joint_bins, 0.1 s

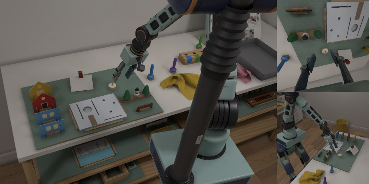R joints 15 27 35 122 -21 17 13, 498 169 112, 28 23 -93, -36 93 12, 60. Torso joints 343. Base. Camera -451 427 884, 71 -26 -66, -27 -96 8

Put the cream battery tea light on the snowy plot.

112 131 113 129 116 116 132 112 128 128 128 128
